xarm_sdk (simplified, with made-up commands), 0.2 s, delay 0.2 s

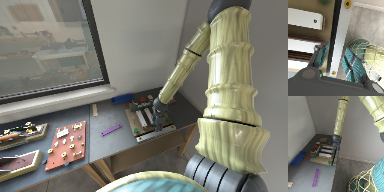R 464 -393 76, 0 0 -100, -94 33 0, 50. Base. Camera 121 -47 758, 65 -43 -63, -55 -83 0
arm.set_servo_cartesian([464.3, -392.8, 76.1, -180.0, 0.3, -109.2])
arm.set_gripper_position(379)
base.move(0.0, 0.0, 0.0)

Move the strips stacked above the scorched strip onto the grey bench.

arm.set_servo_cartesian([538.8, -407.2, 103.7, -180.0, 0.0, -154.6])
base.move(0.1, 0.0, 0.0)
